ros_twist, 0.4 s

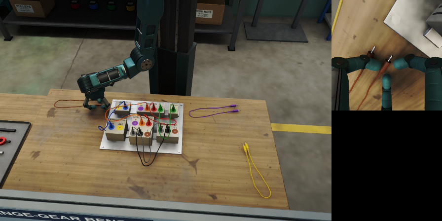R 253 -234 843, -1 -2 -100, 90 43 -2, 28, tips 0 -21 134, 20 12 137, -20 12 137. Base. Camera 901 438 1866, -58 -27 -77, -42 91 0

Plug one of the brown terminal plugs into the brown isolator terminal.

twist: {linear: {x: 0.000, y: 0.002, z: 0.006}, angular: {x: 0.00, y: 0.00, z: 0.00}}
gripper: {position: 0.032}
thumb: {thumb_x: 0.000, thumb_y: -0.003, thumb_z: 0.003}
index: {index_x: 0.000, index_y: 0.000, index_z: 0.000}
middle: {middle_x: 0.000, middle_y: 0.000, middle_z: 0.000}
cmd_vel: {linear: {x: 0.000, y: 0.000}, angular: {z: 0.000}}
